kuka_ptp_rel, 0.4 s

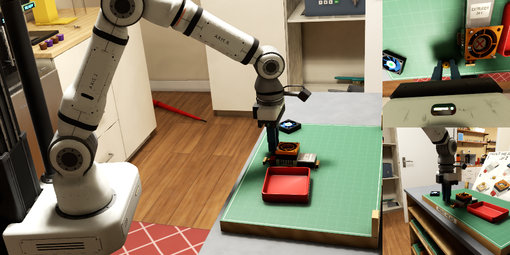R joints -8 23 103 0 53 23, 569 70 48, 0 0 -100, -26 -97 0, 18. Torso joints 394. Camera 549 -1164 685, -14 90 -42, 99 9 -12

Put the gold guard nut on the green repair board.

PTP_REL {A1 -0.09, A2 0.65, A3 0.26, A4 -0.09, A5 -0.77, A6 0.61}
GRIP(33.9)
